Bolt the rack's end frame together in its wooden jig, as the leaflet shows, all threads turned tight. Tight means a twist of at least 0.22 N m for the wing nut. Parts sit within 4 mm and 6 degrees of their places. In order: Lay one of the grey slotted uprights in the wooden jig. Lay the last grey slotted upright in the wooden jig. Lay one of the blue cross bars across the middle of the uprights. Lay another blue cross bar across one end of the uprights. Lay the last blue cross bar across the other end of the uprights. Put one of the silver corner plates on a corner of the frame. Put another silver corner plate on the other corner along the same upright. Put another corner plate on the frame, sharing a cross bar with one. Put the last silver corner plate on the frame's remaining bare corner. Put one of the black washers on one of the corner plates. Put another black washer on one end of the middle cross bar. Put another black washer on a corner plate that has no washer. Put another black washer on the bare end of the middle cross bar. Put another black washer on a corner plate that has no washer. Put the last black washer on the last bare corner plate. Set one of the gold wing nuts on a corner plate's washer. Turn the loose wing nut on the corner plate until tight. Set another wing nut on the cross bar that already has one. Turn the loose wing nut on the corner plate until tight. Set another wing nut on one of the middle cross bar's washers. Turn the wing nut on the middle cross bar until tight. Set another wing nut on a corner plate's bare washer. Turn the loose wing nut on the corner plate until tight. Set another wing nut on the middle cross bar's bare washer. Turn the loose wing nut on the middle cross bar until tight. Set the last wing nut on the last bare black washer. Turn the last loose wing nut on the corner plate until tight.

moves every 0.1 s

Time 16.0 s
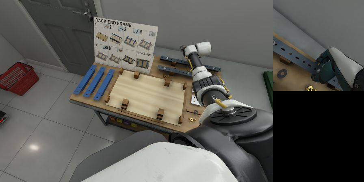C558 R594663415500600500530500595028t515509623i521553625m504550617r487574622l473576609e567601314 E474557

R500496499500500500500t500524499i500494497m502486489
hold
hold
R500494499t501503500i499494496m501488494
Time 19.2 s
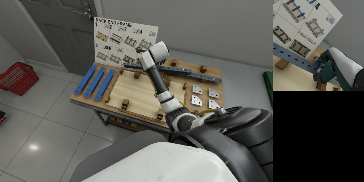C558 R528643386500600500530500595023t509510623i520548621m505548617r487574622l473576609e543625291 E474557

R490508495
R498515497
R500517498
R499512499
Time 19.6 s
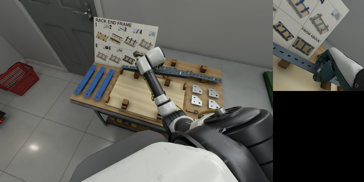C558 R527650385501600500531500595023t509510623i520548621m505548617r487574622l473576609e539626288 E474557

R498503499
hold
hold
hold
R500497498502500500500
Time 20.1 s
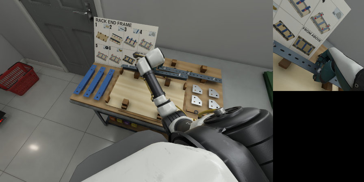C558 R526651385501600500531500595023t509510623i520548621m505548617r487574622l473576609e539626288 E474557

R499497497506500499500
R499497495511500498500
R499497494515500498500
R499497494517500498500
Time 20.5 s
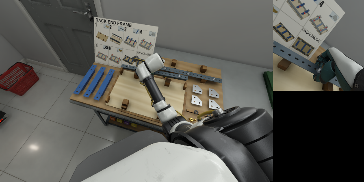C558 R526651385502599510531490595023t509510623i520548621m505548617r487574622l473576609e540629281 E474557

R499498494517500498500
R498498495513500499500
R499497496509500499500
R499497498
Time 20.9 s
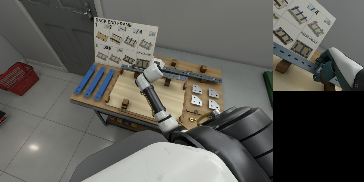C558 R526650384504595531530469590023t509510623i520548621m505548617r487574622l473576609e541631273 E474557

hold
hold
hold
hold
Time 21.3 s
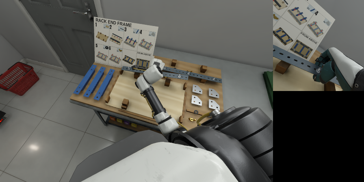C558 R526650384505595532530468590023t509510623i520548621m505548617r487574622l473576609e541631272 E474557

R500497500
hold
hold
hold
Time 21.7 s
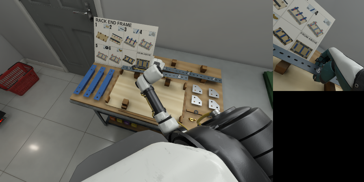C558 R526651384505595532530468590023t509510623i520548621m505548617r487574622l473576609e541631272 E474557

R500498499502500502500
R500498499503500503500
R501498498504500504500
R500498498504500505500
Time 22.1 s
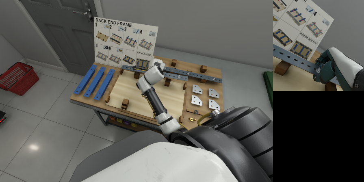C558 R526651385501594535531466589023t509510623i520548621m505548617r487574622l473576609e543631271 E474557

R500502499
R499505499
R499508498
R499508497
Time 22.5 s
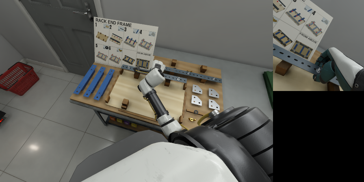C558 R526653385499593537532465588023t509510623i520548621m505548617r487574622l473576609e544631270 E474557

R499509497
R499510498
R499510498
R499508499
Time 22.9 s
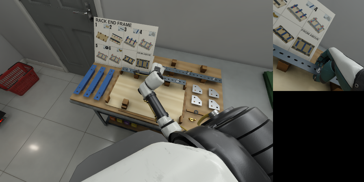C558 R526658384499593537532465588023t509510623i520548621m505548617r487574622l473576609e544632269 E474557

R499504499
R500501499
hold
hold
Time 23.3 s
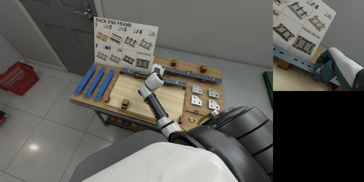C558 R526660384498593537532465588023t509510623i520548621m505548617r487574622l473576609e544632268 E474557

Rt506495501i500509503m500509506
R499498499t512481500i499508500m500512504
Rt516479499i499508500m501512503
R499501500t509482497i500510501m500512502
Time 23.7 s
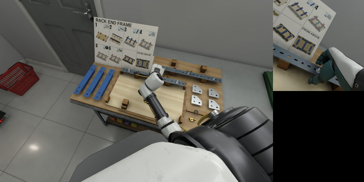C558 R526660384498593537532465588052t522491624i520557622m505560621r487574622l473576609e544632269 E474557

Rt497496499i501512503m500510504
Rt492504500i501509503m499506503
R499498499t493508502i501504502m499502502
Rt497507501
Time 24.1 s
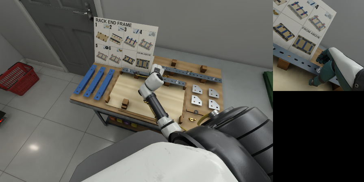C558 R526660384498593537532465588060t516492623i521567625m505568624r487574622l473576609e544632269 E474557

Rt499505501
hold
hold
R499495497
R498490495
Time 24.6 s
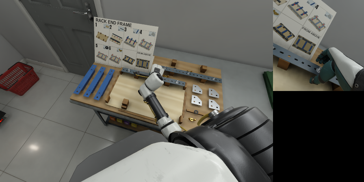C558 R526660384498593537532465588055t515497624i521567625m504568625r487574622l473576609e544632268 E474557

R498484496495501499500
R498480498489501499500
R498476501485501500500
R500477502484501500500
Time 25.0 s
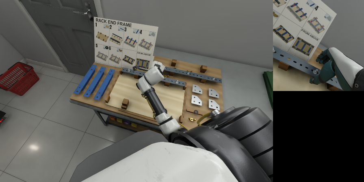C558 R526653383499597526533476591055t515497624i521567625m504568625r487574622l473576609e542631273 E474557

R507482503488500499500
R517490503493500499500
R536497505496500500500
R553498508496499500500
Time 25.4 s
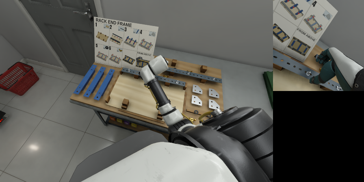C558 R533649384500599514533487593055t515497624i521567625m504568625r487574622l473576609e549628280 E474557

R565498509495499500500
R568497510495499499500
R568497510495499499500
R566497510496499500500
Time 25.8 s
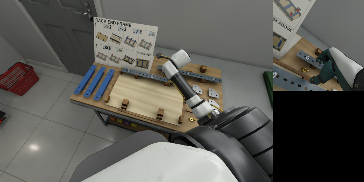C558 R555649387500600508532492594055t515497624i521567625m504568625r487574622l473576609e576617285 E474557

R567498509495499500500
R563499509496499500500
R552502508496499499500
R536505505
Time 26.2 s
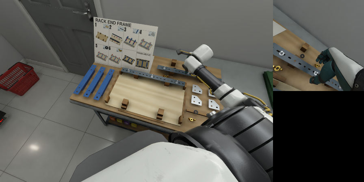C558 R580649391500600502530498595055t515497624i521567625m504568625r487574622l473576609e595600288 E474557

R518504502
hold
hold
hold
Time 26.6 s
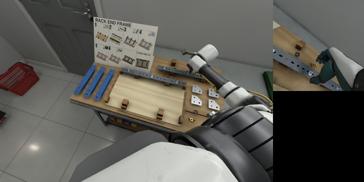C558 R588651392500600501530499595055t515497624i521567625m504568625r487574622l473576609e596598288 E474557

hold
R499503500
R498508501
R498513500
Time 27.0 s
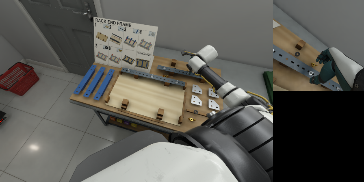C558 R587653392500600500530499595055t515497624i521567625m504568625r487574622l473576609e595599288 E474557

R498516500
R499516499
R499515499
R499513499500500500500
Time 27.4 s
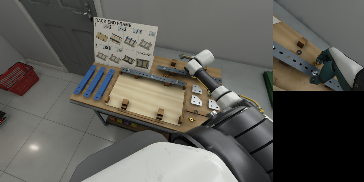C558 R587659392500600500530500595055t515497624i521567625m504568625r487574622l473576609e591604288 E474557

R499510500
R498506499
R499501499
hold
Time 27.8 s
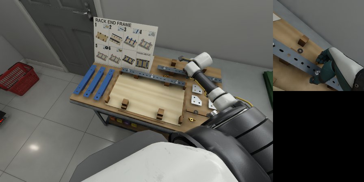C558 R587663392500600500530500595055t515497624i521567625m504568625r487574622l473576609e589606288 E474557

hold
hold
Rt500512500i500491500m500489499
Ri500483494m500484493
Rt500514500i500483494m500484492
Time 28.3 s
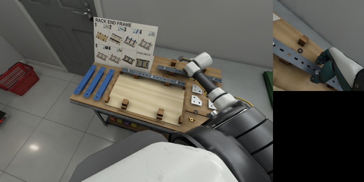C558 R587663392500600500530500595039t515504624i521558624m504558623r487574622l473576609e589606288 E474557

Rt500516499i499484493m501485492
Rt500518498i499490495m501490495
Rt500519498i499486492m501488493
Rt500521498i499485490m500487491
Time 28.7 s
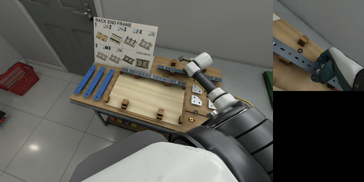C558 R587663392500600500530500595027t515507624i520549620m505549618r487574622l473576609e589606288 E474557

Rt499523499i499485490m501487490
Rt499524499m502487489
Rt499521500i498485490m502487489
Rt498520501m502487489
